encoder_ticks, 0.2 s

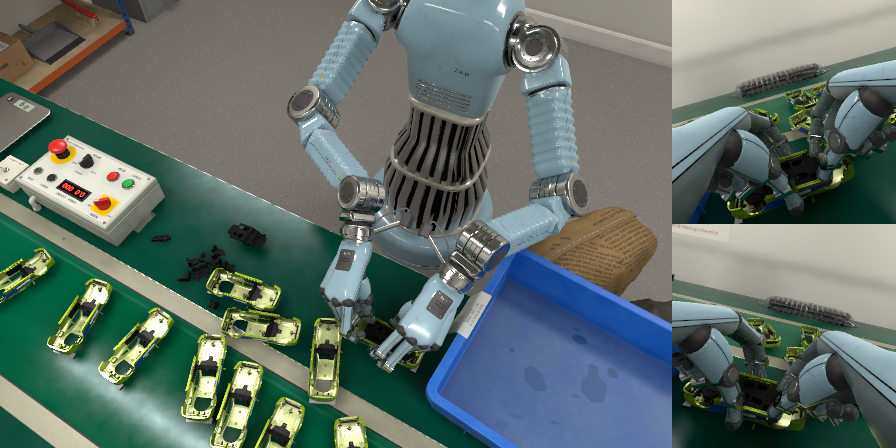R joints 82 23 -48 70 28 -54 75, 776 115 41, 5 47 -88, 100 0 5, 0, tips 17 71 128, 16 107 127, 6 67 80, -9 62 67, -21 61 58. L joints 59 42 -16 83 44 -58 39, 776 162 36, 6 -42 -91, -100 -3 -5, 49, tips 15 -54 128, 25 -119 128, 7 -120 127, -10 -64 58, -22 -63 51. Torso joints 195. Camera 1111 257 898, -49 -29 -82, -49 87 -1
2981,2310,1501,2850,2362,1431,2900,0,17,71,128,16,107,127,6,67,80,-9,62,67,-21,61,58,2717,2529,1862,2991,2549,1393,2487,49,15,-54,128,25,-119,128,7,-120,127,-10,-64,58,-22,-63,51,195

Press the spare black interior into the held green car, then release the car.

2984,2309,1502,2848,2363,1429,2899,1,16,73,128,16,104,127,7,66,76,-9,62,64,-20,61,55,2715,2529,1862,2991,2550,1395,2486,34,16,-69,127,24,-108,126,6,-106,125,-10,-65,57,-21,-62,51,195
